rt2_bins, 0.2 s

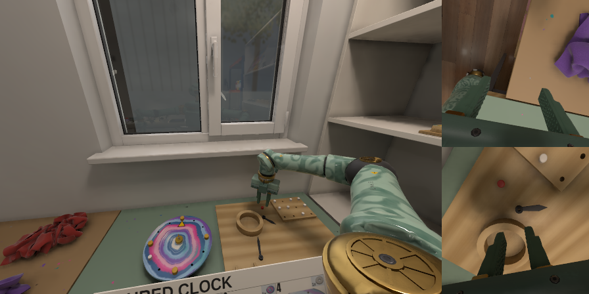R 374 -599 109, 0 0 -100, -98 -20 0, 28. L 585 305 182, 0 0 -100, 78 -63 -1, 70. Base. Camera 161 -70 574, 62 -70 -35, -75 -66 0

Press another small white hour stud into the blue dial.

0 111 91 123 128 128 128 191 128 128 128 128 128 128 92 128 128 128
